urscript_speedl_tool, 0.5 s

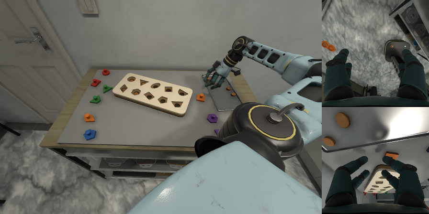R 262 461 538, -38 93 3, -9 0 -100, 30, tips 18 -24 131, 19 23 131, -19 22 131, -19 -22 131. L -533 300 -123, 0 100 0, 73 0 68, 112, tips 19 66 131, 19 -66 131, -19 -66 131, -19 66 131. Base. Head -43 51. Camera 546, 0 78 63, 100 0 0

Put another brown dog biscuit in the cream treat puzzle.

speedl(in_tool([0.188, 0.018, -0.062, -0.02, 0.01, -0.07]), a=5) # right
rq_move(185) # right
set_thumb([0.000, 0.000, 0.000]) # right
set_index([0.000, 0.000, 0.000]) # right
set_middle([0.000, 0.000, 0.000]) # right
set_ring([0.000, 0.000, 0.000]) # right
speedl(in_tool([0.000, 0.000, 0.000, 0.00, 0.00, 0.00]), a=5) # left
rq_move(0) # left
set_thumb([0.000, 0.000, 0.000]) # left
set_index([0.000, 0.000, 0.000]) # left
set_middle([0.000, 0.000, 0.000]) # left
set_ring([0.000, 0.000, 0.000]) # left
set_base([0.000, 0.000, 0.000])
set_head([0.00, 0.00])
